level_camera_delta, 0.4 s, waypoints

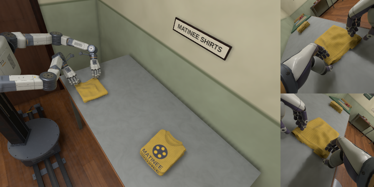R -460 979 1071, 14 99 3, 71 -8 -70, 34, tips 16 24 124, 21 72 125, 4 74 125, -13 73 122, -28 75 110. L -331 979 1159, -8 99 -12, -37 9 92, 35, tips 15 -22 124, 21 -72 125, 4 -73 125, -12 -72 122, -27 -75 110. Base. Camera 1026, 6 71 70, 100 -8 0

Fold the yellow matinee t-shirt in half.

R502514498500500500494t499502500i500497500m500498499r500499500l500499500 L501514497495500497497t500499500i500501500m500501500r500501500l500502500 B500499500
